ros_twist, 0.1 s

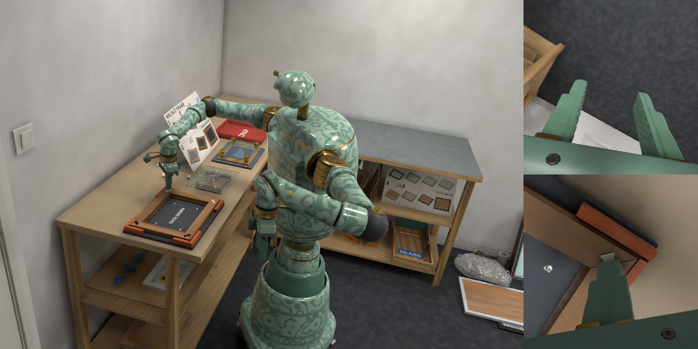R 511 -277 55, -1 0 -100, 16 -99 0, 0. L 371 410 209, 1 0 -100, 25 97 0, 46. Base. Camera 800 1340 978, -36 -81 -46, -93 35 9

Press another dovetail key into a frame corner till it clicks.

right_twist: {linear: {x: 0.006, y: -0.001, z: -0.030}, angular: {x: 0.00, y: 0.00, z: 0.00}}
right_gripper: {position: 0.000}
left_twist: {linear: {x: 0.000, y: 0.000, z: 0.000}, angular: {x: 0.00, y: 0.00, z: 0.00}}
left_gripper: {position: 0.046}
cmd_vel: {linear: {x: 0.000, y: 0.000}, angular: {z: 0.00}}
